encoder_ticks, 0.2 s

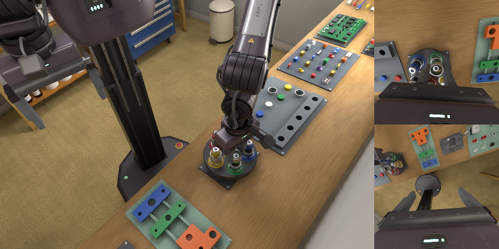R joints -29 135 50 123 -75 38 159, 394 -206 1258, 0 0 -100, 0 -100 0, 110. L joints 83 22 -104 77 -72 -3 147, 521 97 968, 0 0 -100, 3 -100 0, 32. Torso joints 883. Base. Camera 813 -184 1581, -58 29 -76, 55 83 -10
1720,3589,2621,3452,1197,2476,3859,110,2987,2293,866,2923,1230,2012,3725,32,883,0,0,2048

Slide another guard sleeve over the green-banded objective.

1720,3589,2621,3452,1197,2476,3859,110,2982,2293,864,2919,1235,2009,3722,23,883,0,0,2048
